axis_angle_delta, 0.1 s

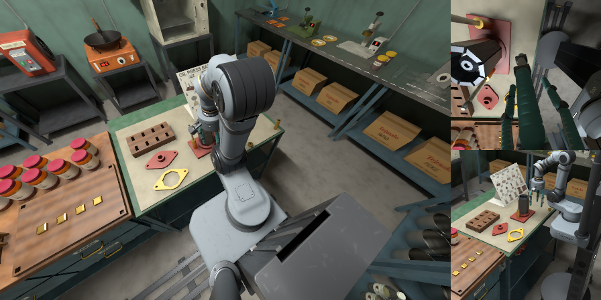R 379 -63 177, 2 -2 -100, -64 -77 0, 81. Base. Camera -2 129 747, 46 -31 -83, -56 -83 0

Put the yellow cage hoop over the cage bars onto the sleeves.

position: 0.3 3.5 -1.6; rotation: 0.18 0.26 0.95 1.6; gripper: 9.1
base: 0.0 0.0 0.0
